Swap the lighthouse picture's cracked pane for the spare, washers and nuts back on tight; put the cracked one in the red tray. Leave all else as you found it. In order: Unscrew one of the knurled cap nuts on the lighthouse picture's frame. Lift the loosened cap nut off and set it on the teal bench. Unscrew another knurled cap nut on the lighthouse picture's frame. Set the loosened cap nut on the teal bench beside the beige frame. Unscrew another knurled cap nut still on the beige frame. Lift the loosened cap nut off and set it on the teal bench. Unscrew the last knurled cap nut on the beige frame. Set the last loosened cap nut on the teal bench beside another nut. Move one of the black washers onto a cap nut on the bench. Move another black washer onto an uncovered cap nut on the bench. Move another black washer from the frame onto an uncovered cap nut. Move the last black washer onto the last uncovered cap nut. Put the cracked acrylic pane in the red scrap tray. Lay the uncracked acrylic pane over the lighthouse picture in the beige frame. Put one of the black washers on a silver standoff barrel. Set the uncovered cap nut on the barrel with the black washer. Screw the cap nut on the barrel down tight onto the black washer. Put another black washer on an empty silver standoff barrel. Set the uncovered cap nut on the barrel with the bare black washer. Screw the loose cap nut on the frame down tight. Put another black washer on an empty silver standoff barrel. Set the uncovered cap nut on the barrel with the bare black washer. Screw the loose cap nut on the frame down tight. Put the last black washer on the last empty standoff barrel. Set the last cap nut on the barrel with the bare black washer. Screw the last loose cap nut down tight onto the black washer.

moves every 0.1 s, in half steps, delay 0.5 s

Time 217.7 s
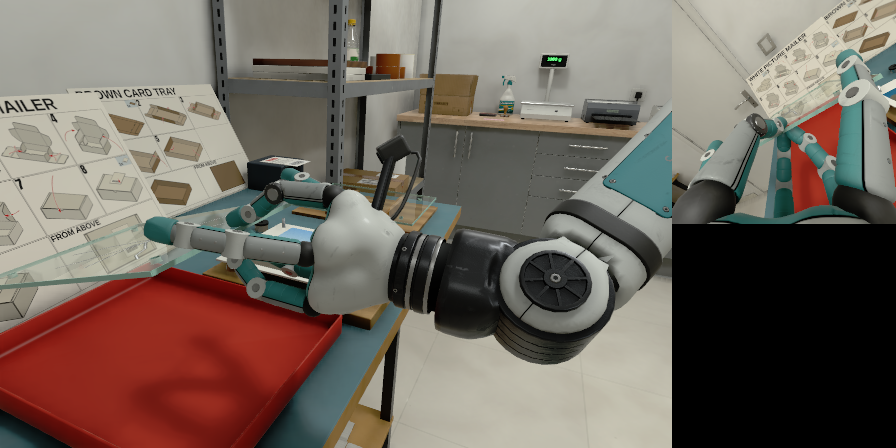C520 R479534340409497542497600501003t500493645i590471645m506509644r494509644l410471644e615488358

R496550502498500496500
R502542499499500498500t500532470m500477487r499477487
R506534499
R508532498499500498500t500533469
R508530498497500495500
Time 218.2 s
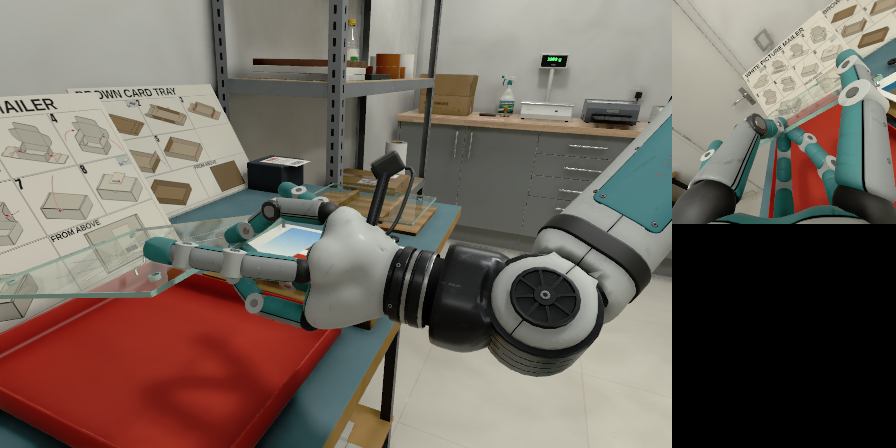C520 R478539341409499542499600501003t500493645i590471645m506509644r494509644l410471644e613489358

R508530498495502489500
R508530498492500484500m501476487r498477488
R508526498489500477500t500534467
R507522501486500471500t500534466m502477487r497477487
R507518501485500469500
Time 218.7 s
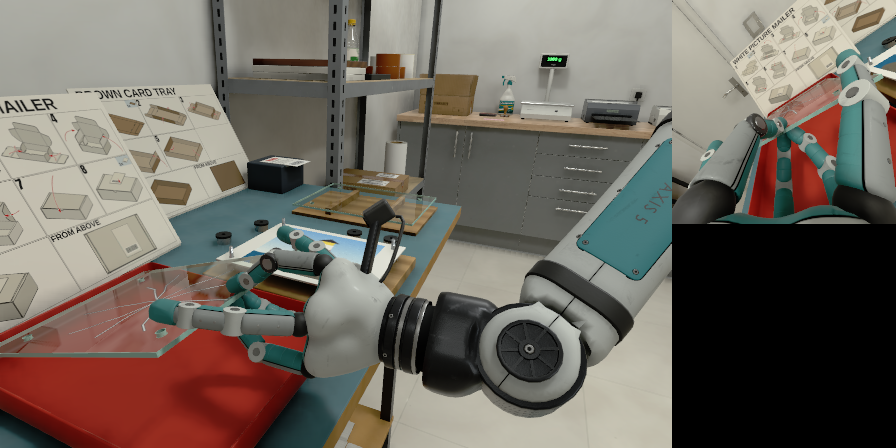C520 R478551341409504542504600499003t500493645i590471645m506509644r494509644l410471644e610493356

R504514500485500469500t500531470r498477487
R502508499484500468500t500530472m501476486
R501504502484500468500
R501500502484500468500
R501500502485500465500
